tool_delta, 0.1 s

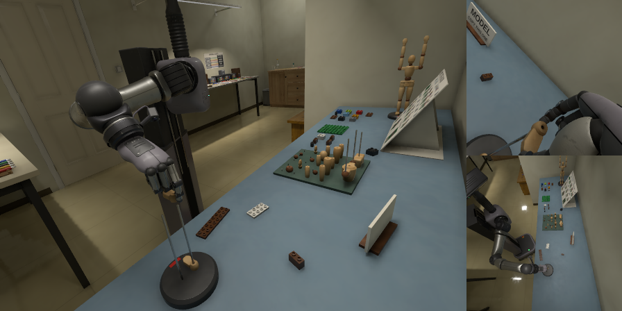R -143 211 341, 9 99 5, 75 -4 -66, 25, tips 13 14 105, 13 66 105, 6 38 52, -9 37 47. Base. Camera 1143, -5 40 91, 99 12 0

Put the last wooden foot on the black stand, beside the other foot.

R470498496501500494485t501509499i501491499m500500500r500500500 B500500500
